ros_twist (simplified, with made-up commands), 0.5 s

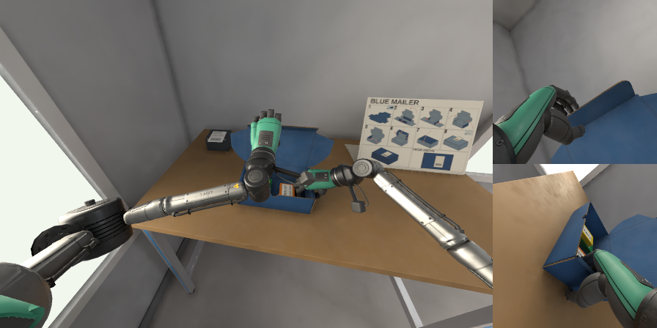R 571 -121 19, 32 2 -95, 9 99 6, 28, tips 15 25 125, 21 68 126, 4 68 125, -12 69 122, -27 71 109. L 596 21 256, 93 -2 -37, -37 0 -93, 33, tips 15 -24 125, 21 -73 125, 4 -72 125, -13 -71 121, -27 -70 109. Base. Camera 129 16 478, 78 15 -61, 18 -98 -2

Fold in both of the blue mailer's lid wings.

right_twist: {linear: {x: 0.000, y: 0.000, z: 0.000}, angular: {x: 0.00, y: 0.00, z: 0.00}}
right_gripper: {position: 0.032}
right_thumb: {thumb_x: 0.000, thumb_y: 0.000, thumb_z: 0.000}
right_index: {index_x: 0.000, index_y: 0.000, index_z: 0.000}
right_middle: {middle_x: 0.000, middle_y: 0.000, middle_z: 0.000}
right_ring: {ring_x: 0.000, ring_y: 0.000, ring_z: 0.000}
right_little: {little_x: 0.000, little_y: 0.000, little_z: 0.000}
left_twist: {linear: {x: -0.032, y: 0.000, z: 0.019}, angular: {x: -0.01, y: 0.06, z: 0.00}}
left_gripper: {position: 0.031}
left_thumb: {thumb_x: 0.000, thumb_y: 0.000, thumb_z: 0.000}
left_index: {index_x: 0.000, index_y: 0.000, index_z: 0.000}
left_middle: {middle_x: 0.000, middle_y: 0.003, middle_z: 0.000}
left_ring: {ring_x: 0.000, ring_y: 0.003, ring_z: 0.002}
left_little: {little_x: 0.000, little_y: 0.000, little_z: 0.000}
cmd_vel: {linear: {x: 0.000, y: 0.000}, angular: {z: 0.000}}
